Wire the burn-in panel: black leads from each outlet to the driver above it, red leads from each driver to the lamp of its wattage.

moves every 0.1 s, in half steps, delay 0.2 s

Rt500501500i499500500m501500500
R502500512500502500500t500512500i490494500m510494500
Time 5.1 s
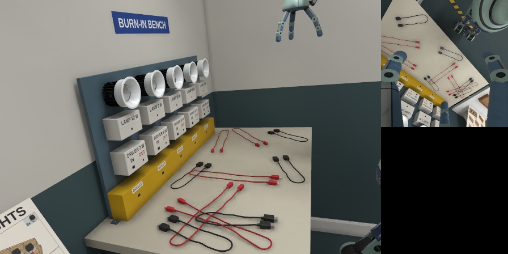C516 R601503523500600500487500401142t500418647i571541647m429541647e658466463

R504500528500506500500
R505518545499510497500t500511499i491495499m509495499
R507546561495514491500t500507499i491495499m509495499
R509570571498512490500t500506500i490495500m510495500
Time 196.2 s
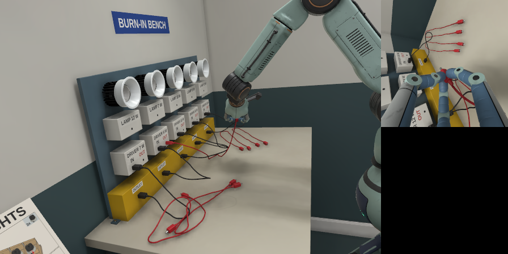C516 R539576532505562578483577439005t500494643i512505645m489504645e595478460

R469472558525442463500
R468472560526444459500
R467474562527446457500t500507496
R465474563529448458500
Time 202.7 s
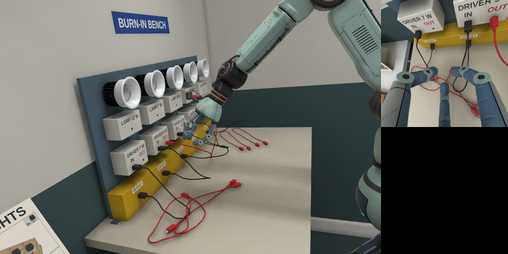C516 R492575474436577493561556556029t500477647i519511647m480511646e598475457

R466544390471472496500
R470544402475476498500
R475542416477480499500
R482540436481484499500
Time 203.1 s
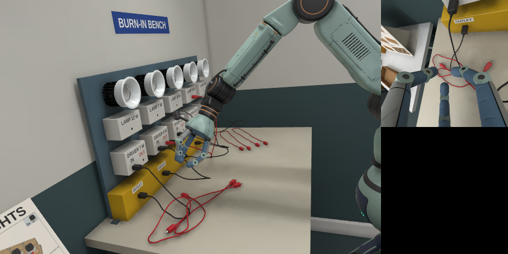C516 R485584449443575465552566554029t500477647i519511647m480511646e587482457

R485538454487488499500
R490530472494494498500
R495522485496498498500
R500512496
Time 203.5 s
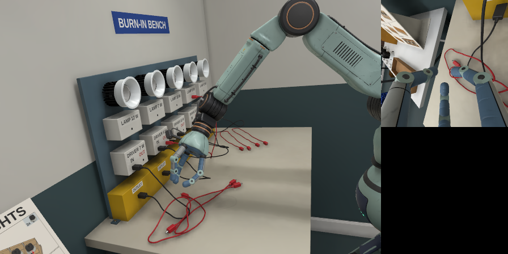C516 R480593434450570448547572551029t500477647i519511647m480511646e576491456

hold
R500500500
hold
R497500497
R484508487
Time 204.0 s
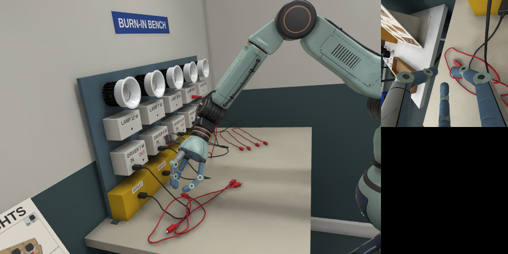C516 R480595432451569447547572551029t500477647i519511647m480511646e574493456

R470514474500498500500
R464518467
R464518467
R463516469500500500500
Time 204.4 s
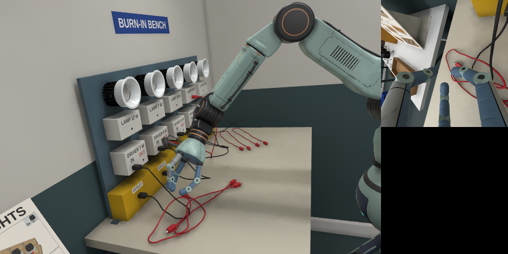C516 R477597430451569447547572551029t500477647i519511647m480511646e571495455

R467518471
R479530482
R493542495
R500548500
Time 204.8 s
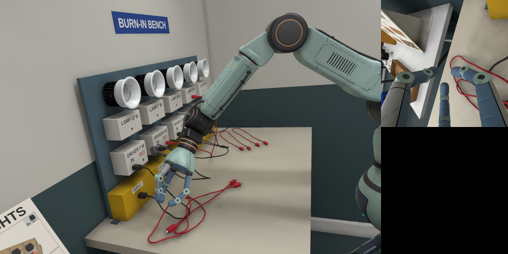C516 R469601423452570447547572551029t500477647i519511647m480511646e566502452

R500550500
R500550500
R500548500
R500540500
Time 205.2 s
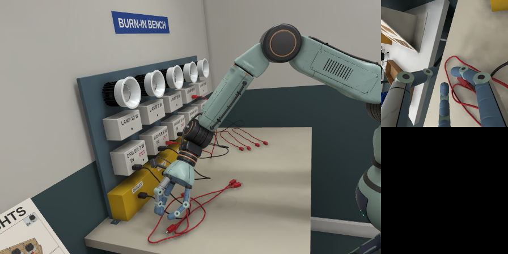C516 R468611422452570447547572551029t500477647i519511647m480511646e561508452

R500532500
R500522500
R502516501
R506508507
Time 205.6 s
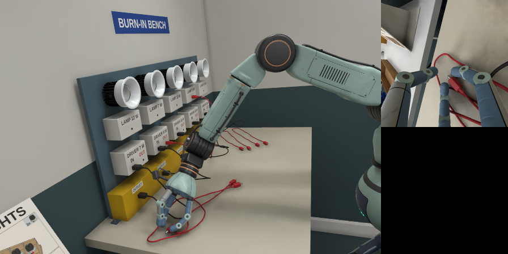C516 R468619422452569447547572551029t500477647i519511647m480511646e558513453

R511504511
R512502514
R511502515m500502501
R510502513
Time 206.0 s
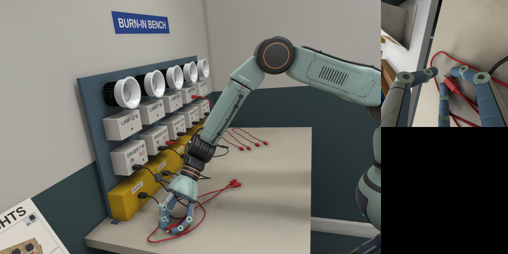C516 R469622423451569447547572551028t500477647i519511647m480510646e558514453

R509502510t500505500i496498500m504500501
R505504504m504499500
R502506501t500505500i496498500m505499500
R501508498t500505500i496498500m505499500
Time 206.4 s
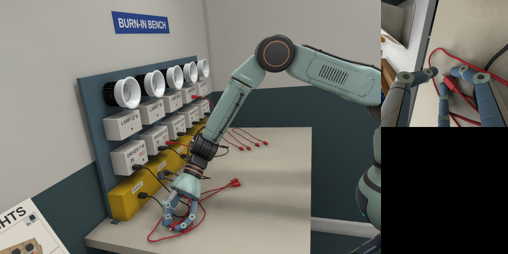C516 R471622426451569447547572551028t500478647i519510646m481509646e558513455

R501510498t500505500i496498500m505499500
R501510498t500505500i496499500m505500500
R500510496i499502500m501502500
R500512496t500506497i491498496m509498496
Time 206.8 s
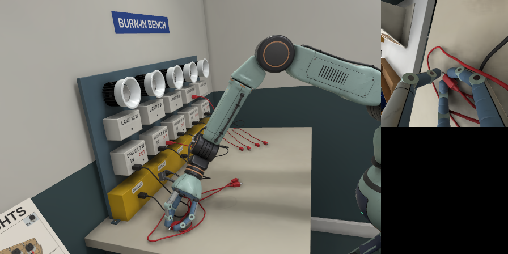C516 R472623426451569447547572551014t500485647i514506646m486505646e558513455

R500514496t500515492i480492489m520492489
Rt500522486i471487480m529488480
Rt500523485i470488479m529488479
hold
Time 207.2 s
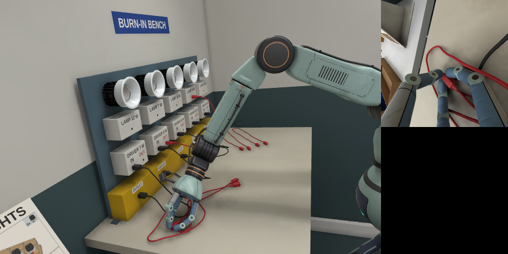C516 R472624426451569447547572551010t500488646i513503645m487503645e558514455

R499508497t500522486m528489480
R499502497
R499490497
R501468498
R501444498
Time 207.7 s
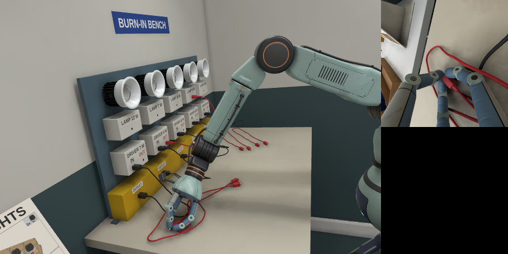C516 R472623425451569447547572551007t500490645i512502645m489502645e558514455

R503434497t500514491
R503434497
R503436497
R505440498
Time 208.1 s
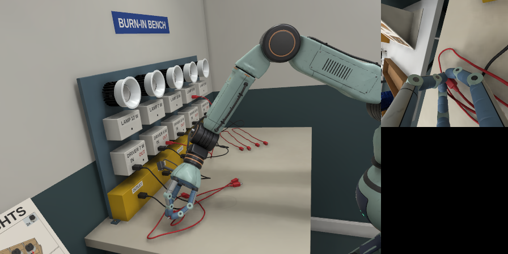C516 R472612425451569447547572551002t500498641i512503645m488502645e562507454

R503462499
R500488500
hold
hold
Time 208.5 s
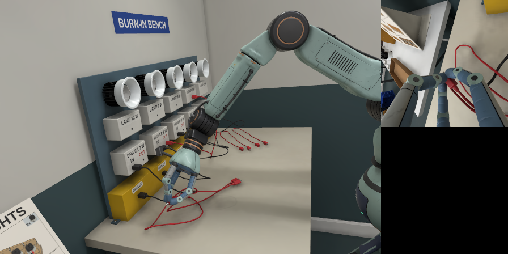C516 R473602425451569447547572551002t500498641i512503645m488502645e567499453

hold
hold
hold
hold
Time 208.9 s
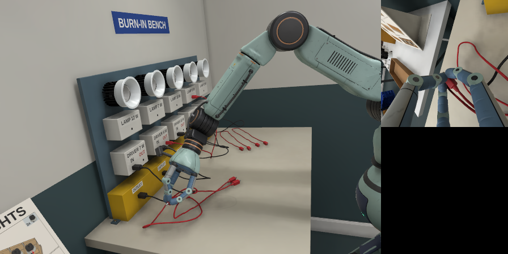C516 R473602425452569447547572551002t500498641i512503645m488502645e567500453

hold
hold
hold
hold
